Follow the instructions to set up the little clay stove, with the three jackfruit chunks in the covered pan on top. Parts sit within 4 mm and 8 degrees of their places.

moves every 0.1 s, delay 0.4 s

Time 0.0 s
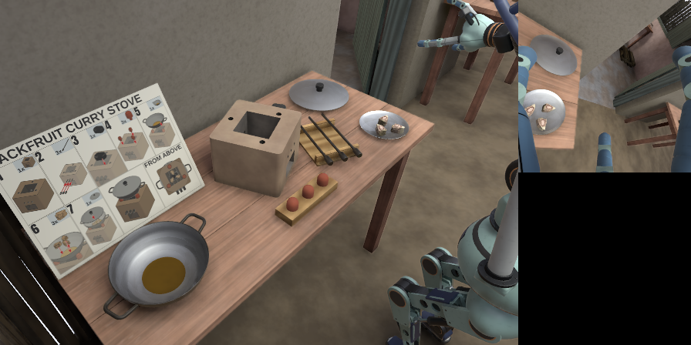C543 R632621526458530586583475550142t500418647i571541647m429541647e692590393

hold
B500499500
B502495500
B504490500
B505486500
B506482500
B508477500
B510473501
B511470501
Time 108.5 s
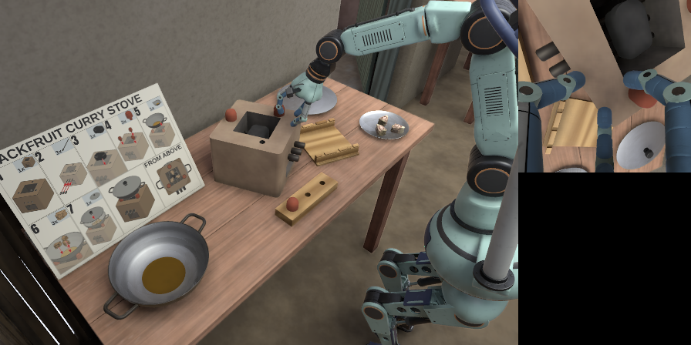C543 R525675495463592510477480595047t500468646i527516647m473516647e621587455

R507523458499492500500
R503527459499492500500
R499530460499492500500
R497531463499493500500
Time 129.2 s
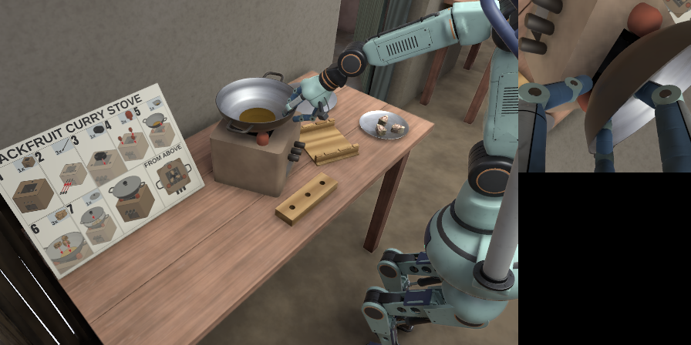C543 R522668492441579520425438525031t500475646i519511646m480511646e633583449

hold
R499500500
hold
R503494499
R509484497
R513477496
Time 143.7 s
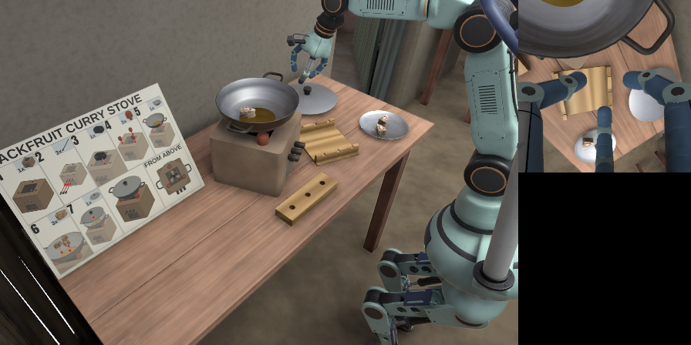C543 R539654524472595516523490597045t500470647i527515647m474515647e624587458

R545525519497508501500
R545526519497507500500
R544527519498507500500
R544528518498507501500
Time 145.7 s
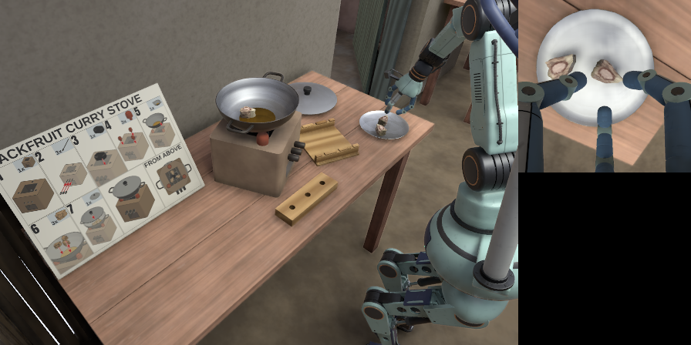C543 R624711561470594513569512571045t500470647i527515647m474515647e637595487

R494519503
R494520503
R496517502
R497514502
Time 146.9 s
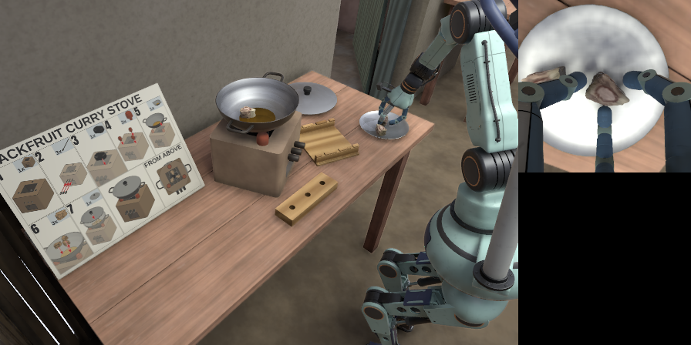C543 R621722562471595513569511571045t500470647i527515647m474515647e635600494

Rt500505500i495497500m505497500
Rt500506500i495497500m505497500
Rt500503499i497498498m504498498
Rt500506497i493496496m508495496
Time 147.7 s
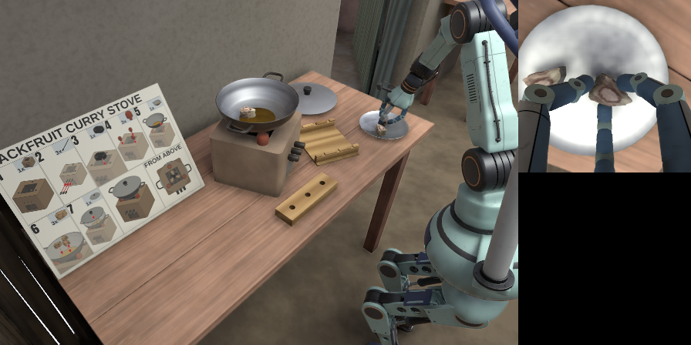C543 R621722562471595513569511571029t500478648i520511647m481511648e635600494

R499488499500499501500
R495474497500497501500
R485465492500495500500
R474463486499492500500
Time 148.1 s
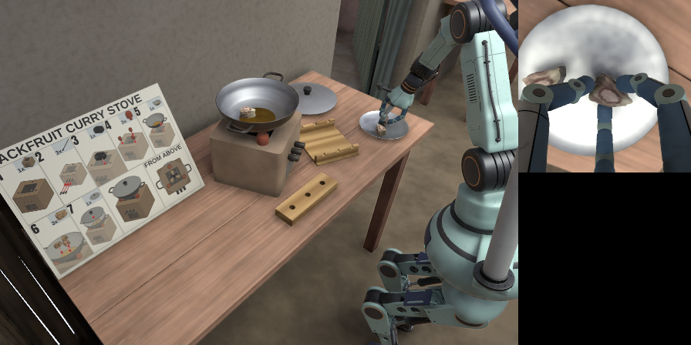C543 R621722562471595513569511571028t500479646i519511646m481511647e635600494

R467465481499491500500
R462467479500491500500
R460469478500491500500
R460471477500491500500
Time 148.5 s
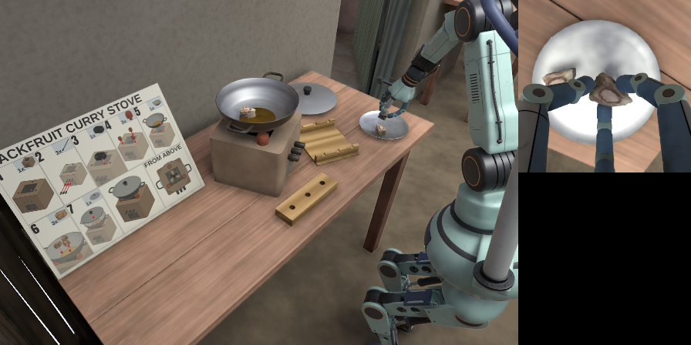C543 R617711560469594512565512575027t500479646i519511646m482510647e634594484

R460471477499491501500
R460471478499491501500
R461470478500491501500
R461470478500491501500
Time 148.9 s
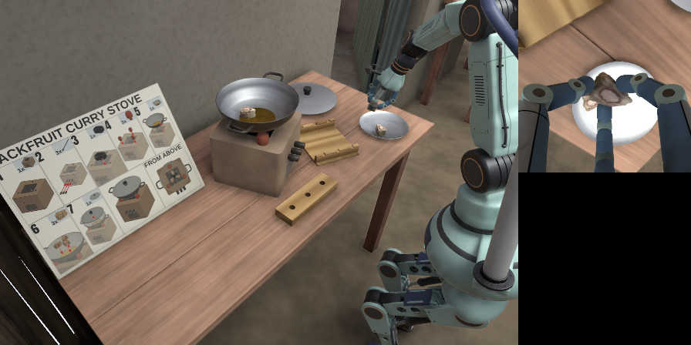C543 R600696550469595508554511583027t500479646i519511646m482510647e631589472

R461469477499491500500
R461467478499491500500
R462467479499491501500
R462468479500491501500
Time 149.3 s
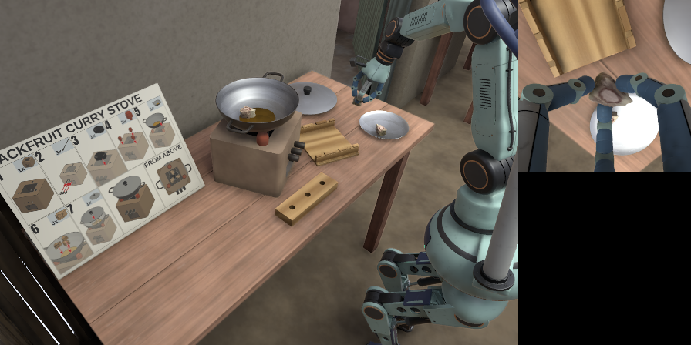C543 R583683540468595503542511590027t500479646i519511646m482510647e630587463

R462468478500491501500
R461468478499491501500
R461470478499491500500
R459473477500490500500
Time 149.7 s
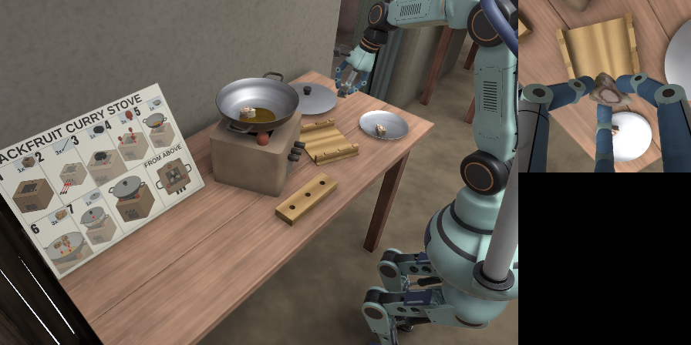C543 R568671532468595499532512594027t500479646i519511646m482510647e629586460

R457477476500490501500
R456481474499490501500
R455488474499490501500
R454495474500490501500
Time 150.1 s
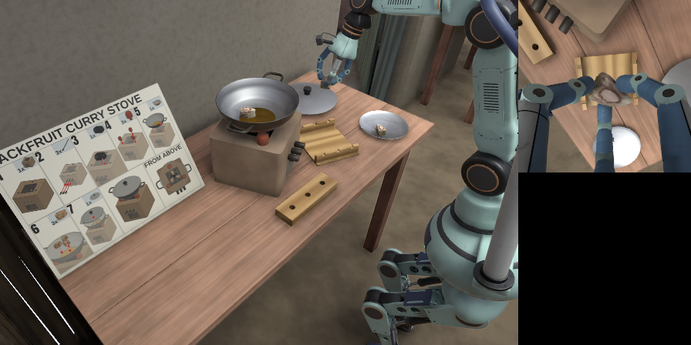C543 R551657522469595495518512598027t500479646i519511646m482510647e627586459

R453502473500489501500t500505498m509496495
R454509473499489501500
R456518475499490501500
R459525477500490501500
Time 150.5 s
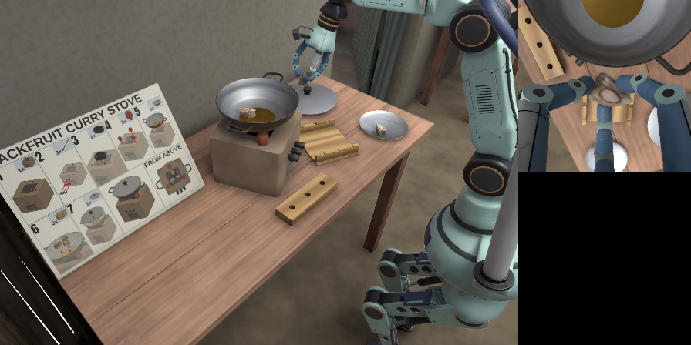C543 R529648509470595489501512599027t500479646i519511646m482510647e615592463

R466530481500491501500
R474534485500492501500
R485528492500494501500
R495520497500497500500
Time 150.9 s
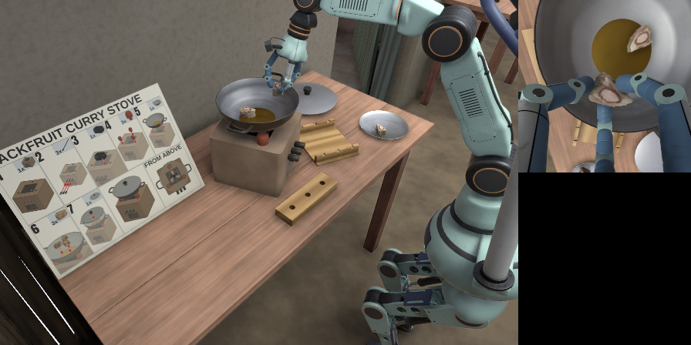C543 R509654497472595484486512598027t500479646i520511646m482511646e602600466

R500510500
R500504500
hold
hold
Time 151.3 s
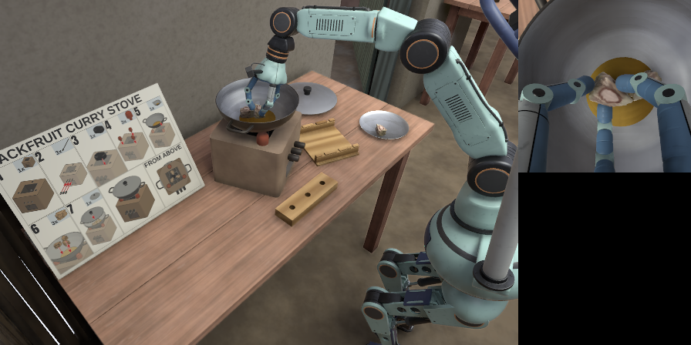C543 R500667492474595482475512596027t500479646i520511646m482510646e595605466

hold
R501501500
R501502499500501500500i491495496m508496497
R501503499500502500500
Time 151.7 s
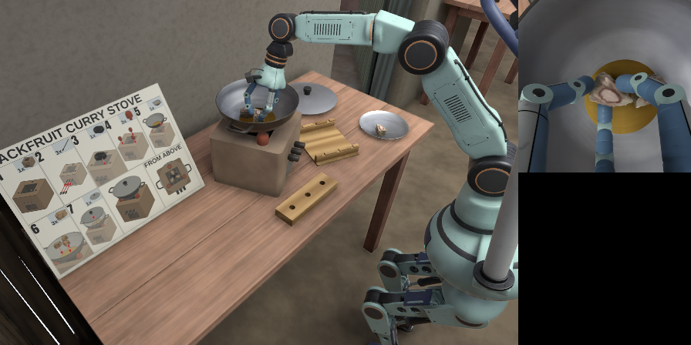C543 R500669492474595482475512596027t500479646i520511646m482510646e595605466

R501503499500502500500
R501503499
R501504499500501500500i492496497m507497497
R501505499t500504499i494496497m505497498
R501505499500501500500
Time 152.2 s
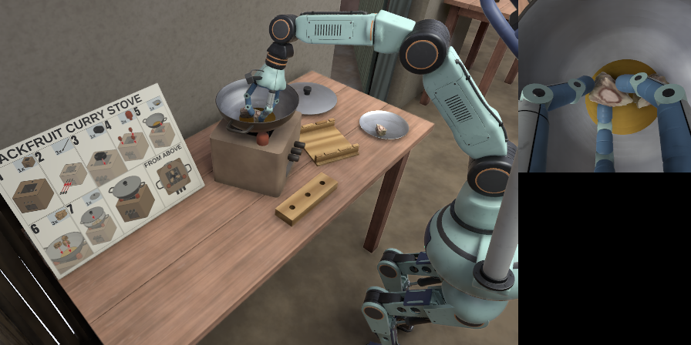C543 R500670492473595482477512597027t500479646i520511646m482511646e596605466

R500505500
R500505500
hold
R500499500t500505498i492497497m506498498
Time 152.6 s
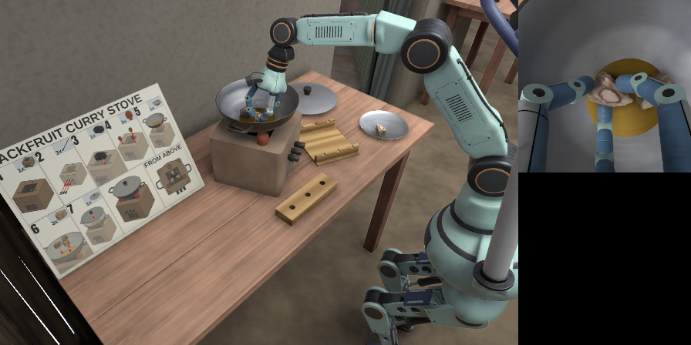C543 R501672491473595482478512597027t500479646i520511646m482510646e596604466

hold
Rm506497498
hold
hold
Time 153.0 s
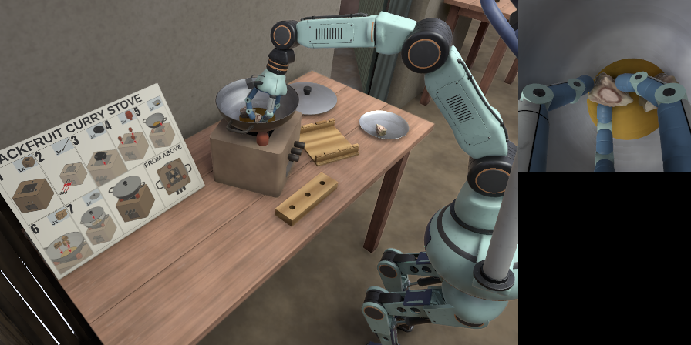C543 R501673491473595483478512597027t500478647i520510646m482510646e596604466

hold
Rt500502499i496498499m503498499
Rt500501500i500499500m501500500
Rt500498500i502501500m498501500
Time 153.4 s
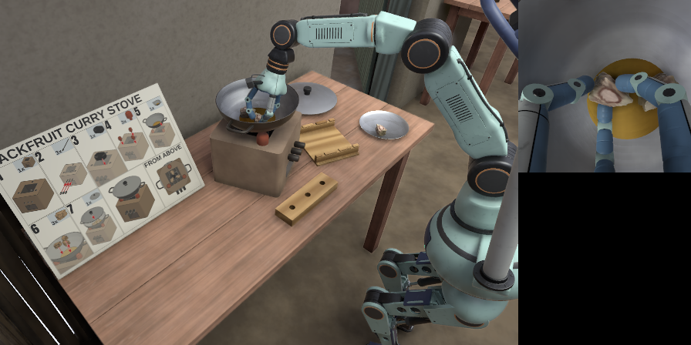C543 R501672491473595483478512597027t500479647i520511646m482511646e596604466

Rt500496500i503502500m496502500
Ri503502500
Rt500497500i502502500
Rt500498500i500501500m498501500
hold
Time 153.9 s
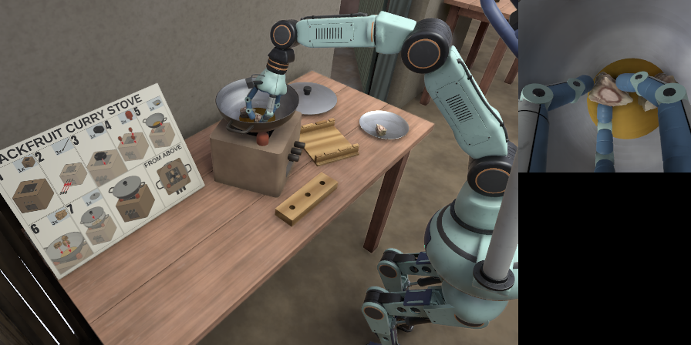C543 R501672491473595483478512597030t500477647i522511647m481511647e596604466

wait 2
R500488500
R501476501t500496500i503502500m496502500
R508471504501500498500
R516471508502499495500t500497500i503502500
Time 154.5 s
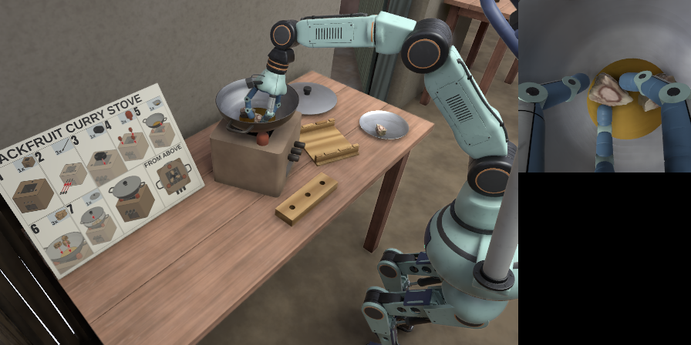C543 R501673491473595482478512597037t500473647i523513646m477513647e596604466

R526473514503499494500
R535475519503499494500
R542480522503499493500
R544488523503500493500
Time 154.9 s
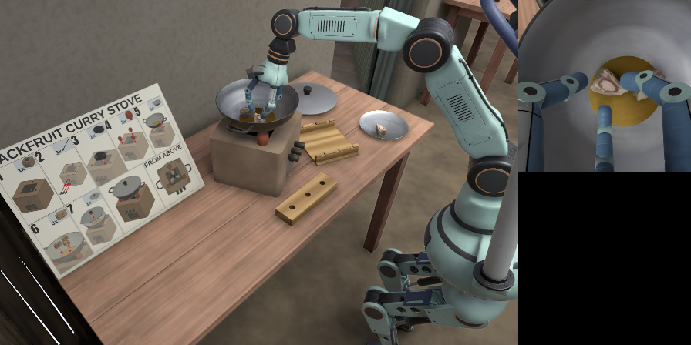C543 R503662492475595483479511597043t500470647i525514646m474515647e597603466

R545496523503500493500
R545503522503499493500
R545510522504499493500
R543516521504499493500
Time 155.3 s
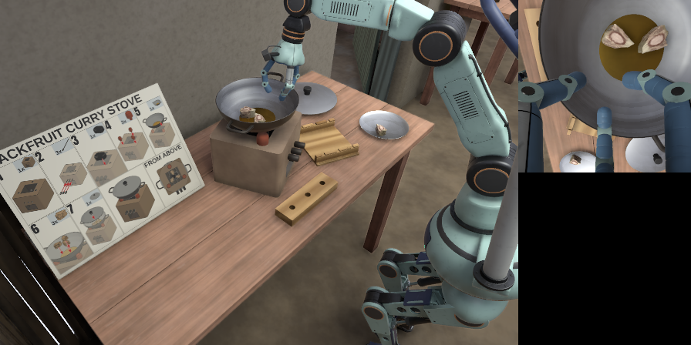C543 R519653501484598488478509597045t500470647i526515647m473515647e606597466

R542521521503500493500
R540524520503500493500
R539527519503499493500
R538529518503499494500
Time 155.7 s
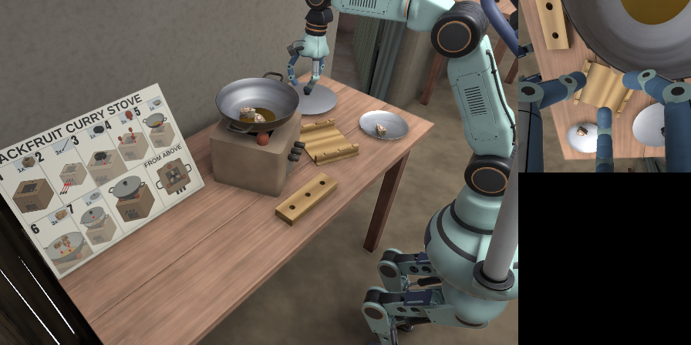C543 R539655511494600492478506597045t500470647i526515647m473515647e614592464

R537530518503500494500
R537530518503500494500
R537530518503499494500
R538530519504499494500
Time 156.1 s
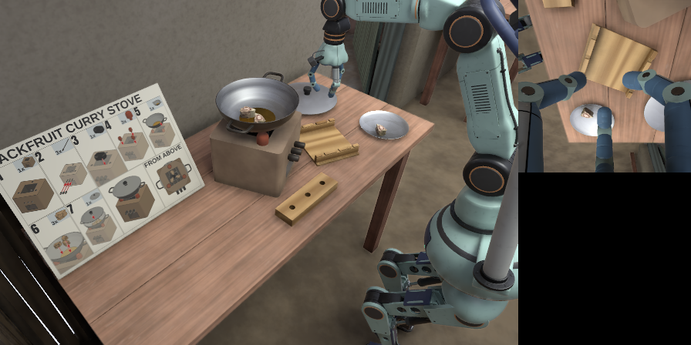C543 R557666520503600496478504597045t500470647i526515647m473515647e619590464

R538529519504500494500
R538528519503500494500
R539528519503500494500
R539528519503499494500
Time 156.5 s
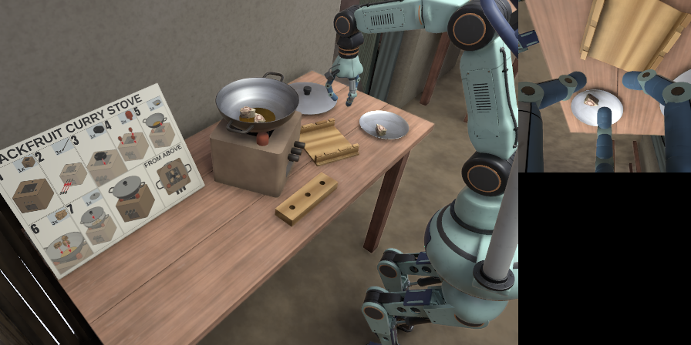C543 R574679528512599500477502597045t500470647i526515647m473515647e621590466

R538528519504499493500
R536529518504500493500
R532531515503500494500
R525531512502499496500
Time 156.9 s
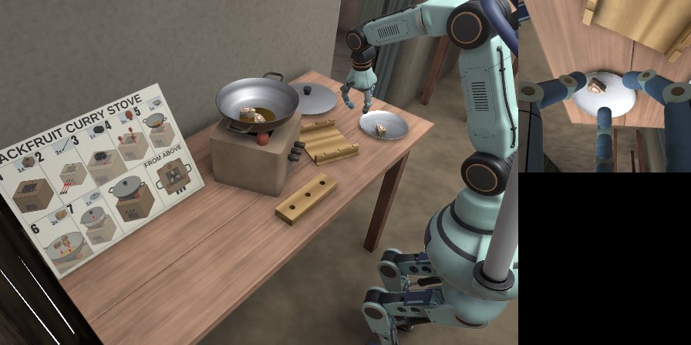C543 R592692536520598505477500597045t500470647i526515647m473515647e622591470

R516525507502499497500
R509517503502500498500
R504509501
hold
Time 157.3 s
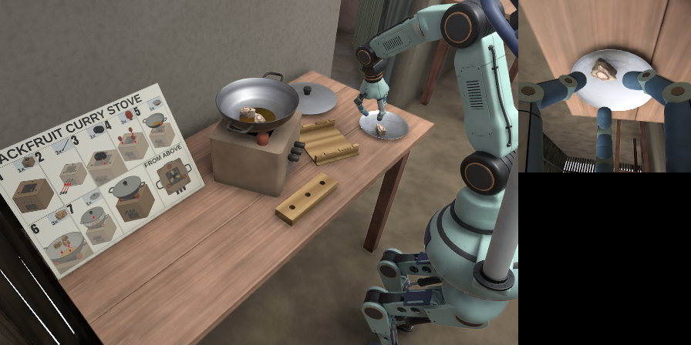C543 R607705544528595509476498597045t500470647i526515647m473515647e621594477

hold
hold
R505509502
R509518504
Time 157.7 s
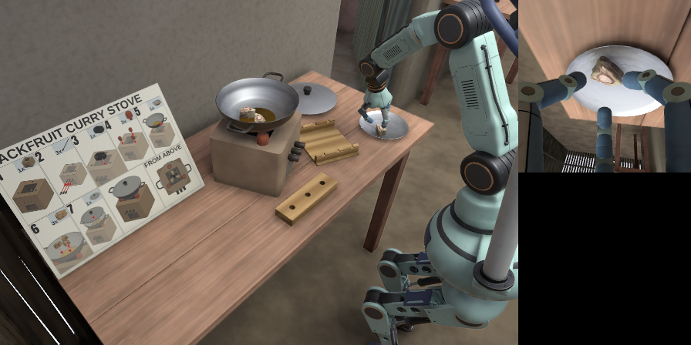C543 R610712545530595511475497597045t500470647i526515647m473515647e620596479

R509520504
R507517503
R505515502
R504513502
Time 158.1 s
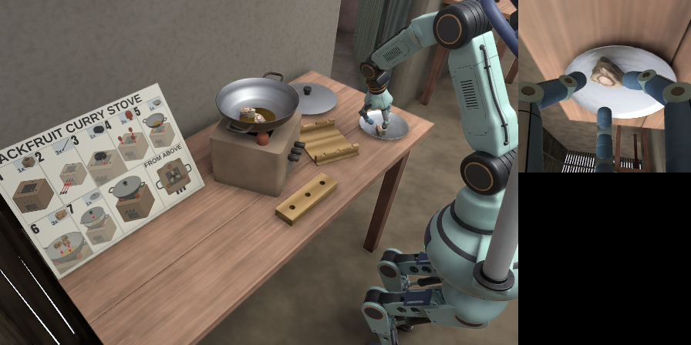C543 R612716546530595511475497597045t500470647i526515647m473515647e620597481

R502507501
hold
hold
R500500500t500505500i496498500m504498500
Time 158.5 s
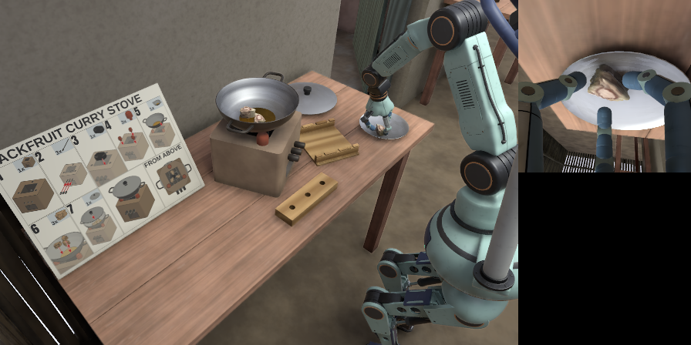C543 R615722547530595511475497597045t500470647i526515647m473515647e619600485

hold
Rt500505500i496498500m504498500
Rt500505500i496498500m504498500
Rt500505500i496498500m504498500
Rt500505500i496497500m504497500
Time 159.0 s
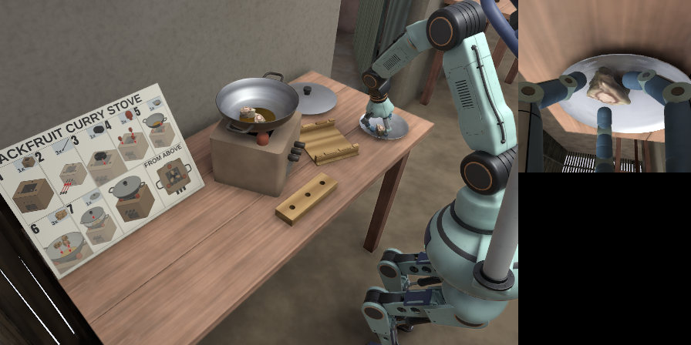C543 R615723547530595511475497597042t500472647i525514647m475515647e618600485

Rt500505500i496497500m504497500
Rt500501499i499499499m501499499
Rt500504498i495497498m505497498
Rt500507497i491495496m509495496
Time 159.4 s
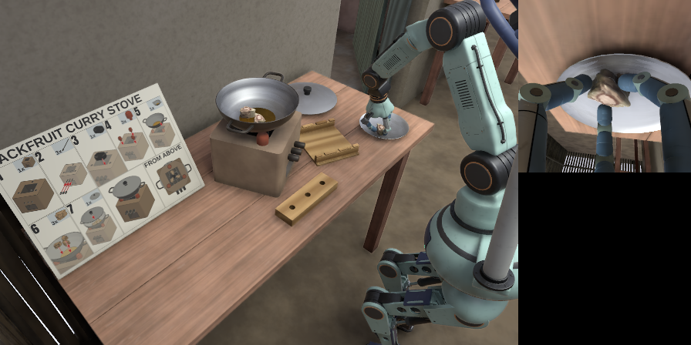C543 R615723547530595511475497597031t500478647i521512647m479512647e618600485

Rt500507497
hold
hold
R499489500500498499500
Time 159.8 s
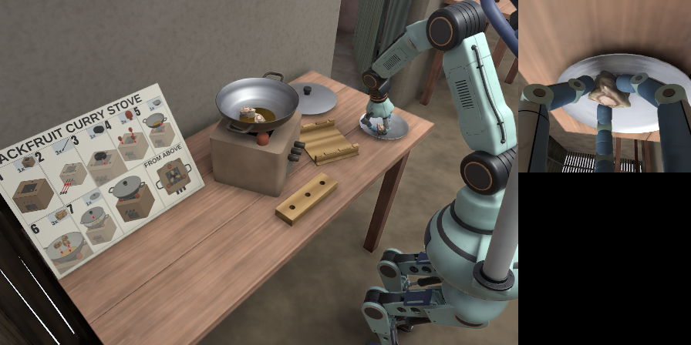C543 R615723547530595511475497597029t500479647i520511647m480511647e618600485

R497478499500495499500
R490470496500490500500
R482467492500485500500
R474467489500483500500
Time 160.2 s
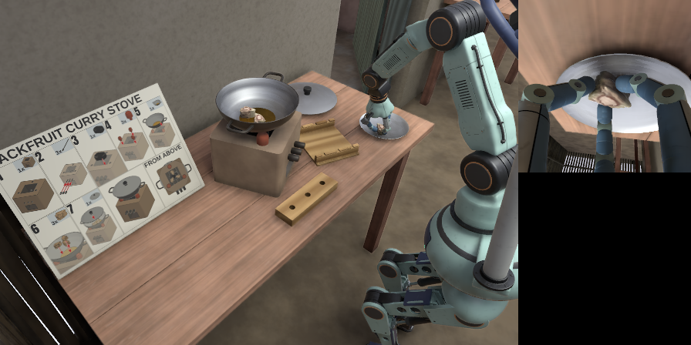C543 R615721547531594511474497597027t500480646i519511647m481511646e619599484

R470469487500483500500
R466470487500482500500
R465472486499482500500
R464473486499482500500
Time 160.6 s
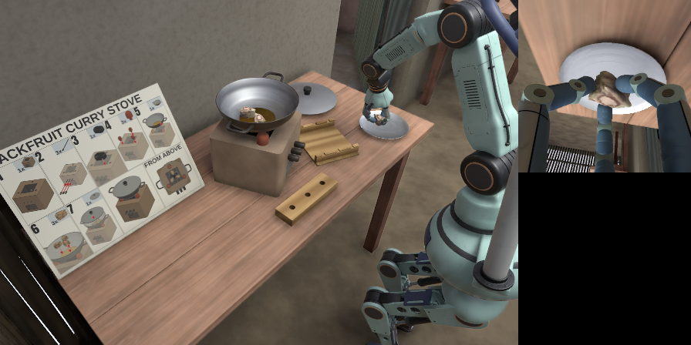C543 R607707544528594517455497589027t500480646i519511647m481511646e621593474

R463474486500482500500
R463473486500482501500
R465473486500483501500
R466472487500482500500
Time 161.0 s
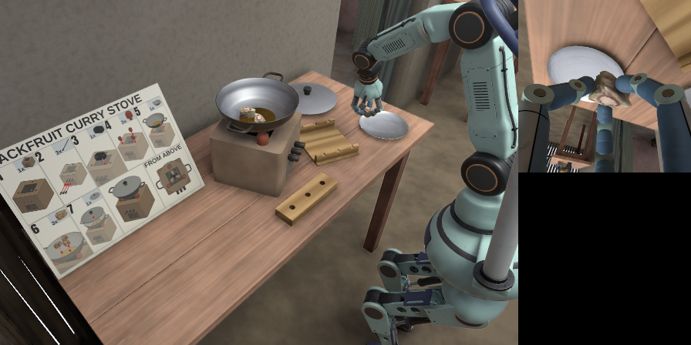C543 R592695539523594524433497574027t500480646i519511647m481511646e623589465

R466472487500482500500
R466470487500482500500
R467468487500482500500
R468468488499482501500
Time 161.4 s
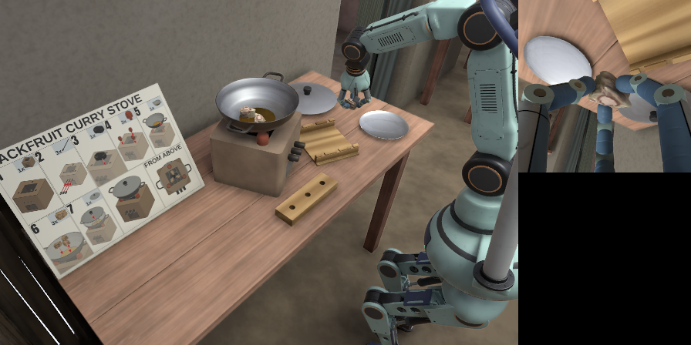C543 R576682533515594529415497553027t500480646i519511647m481511646e624587459

R468468488499482501500
R468469487500482500500
R467470487500482500500
R466473487500482500500
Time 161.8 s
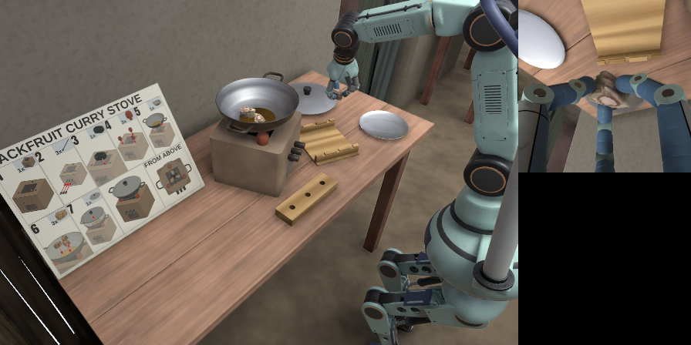C543 R561669527506595532404497528027t500480646i519511647m481511646e624587457

R466476488500482501500
R465481487500482501500
R464486486500482500500
R463492486500482500500
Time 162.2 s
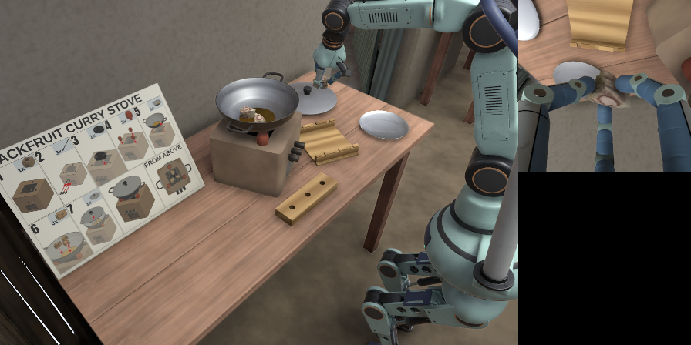C543 R546655521498595532400498500027t500480646i519511647m481511646e622587456

R463498487500483501500
R464505487500483501500
R465512487500482501500
R465520487500482501500
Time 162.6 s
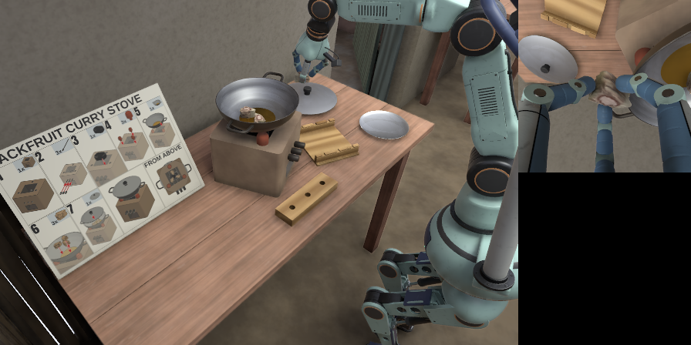C543 R530649515489595530404498473027t500480646i519511647m481511646e615590458

R468526488500482501500
R475530491500483501500
R483531494500486500500
R491525497500490500500
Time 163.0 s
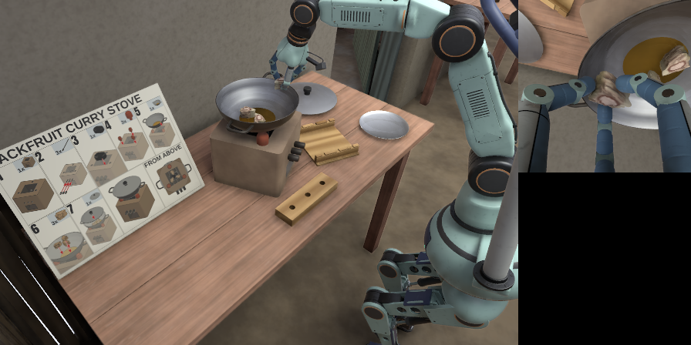C543 R514654509481595526414497449027t500480646i519511647m481511646e606595460

R497517498500495501500
R501509500t500505498i491496496
R501502500
hold
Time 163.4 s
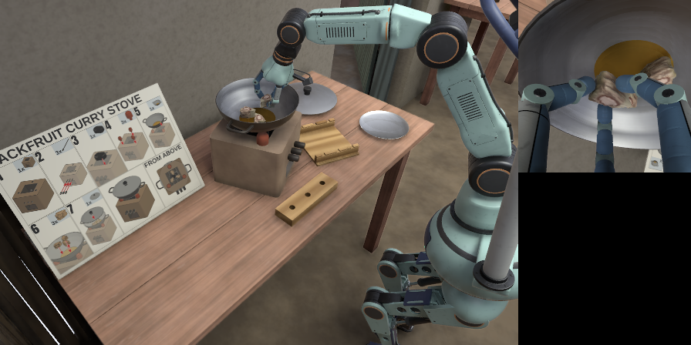C543 R506666506477595522426497433027t500480646i519511647m481511646e602598461

hold
hold
R502502501
R503504501
